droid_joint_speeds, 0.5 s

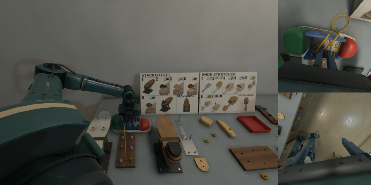R joints 28 128 -10 121 130 -91 18, 268 -398 400, 0 0 -100, 0 -100 0, 110. L joints 94 77 -119 108 83 -65 74, 379 398 77, 0 0 -100, 66 -75 0, 14. Torso joints 441. Base. Head 43 34. Camera 94 60 587, 60 56 -56, 68 -73 0

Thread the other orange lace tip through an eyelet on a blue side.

[0.00, 0.00, 0.00, 0.00, 0.00, 0.00, 0.00, 0.00, 0.11, 0.08, 0.10, 0.11, 0.05, -0.21, 0.00, 0.87, 0.000, 0.000, 0.000, 0.000, 0.00, 0.00]
